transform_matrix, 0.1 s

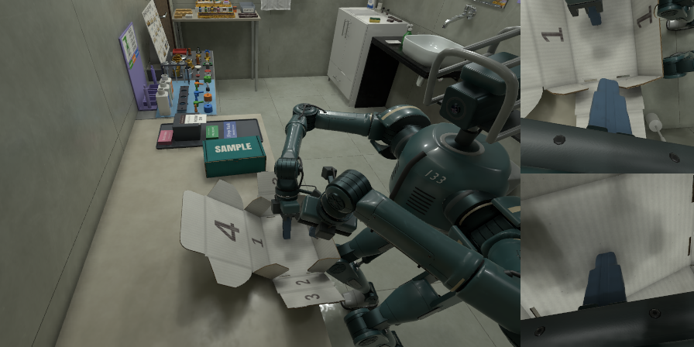R 459 -6 816, 2 39 -92, -1 92 39, 0. L 434 119 982, 5 -33 -94, -93 34 -17, 0. Base. Camera 637 527 1525, -13 -75 -65, -99 15 2
right matrix: -1.000 -0.007 0.022 0.459 0.002 0.920 0.391 -0.006 -0.023 0.391 -0.920 0.816; gripper: 0.000
left matrix: -0.375 -0.926 0.054 0.434 -0.880 0.337 -0.335 0.119 0.291 -0.173 -0.941 0.982; gripper: 0.000
base: 0.000 0.000 0.000

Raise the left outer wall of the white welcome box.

right matrix: -1.000 0.000 0.011 0.457 0.004 0.925 0.381 -0.007 -0.010 0.381 -0.925 0.807
left matrix: -0.515 -0.855 0.055 0.444 -0.821 0.475 -0.317 0.107 0.246 -0.209 -0.947 0.983; gripper: 0.040
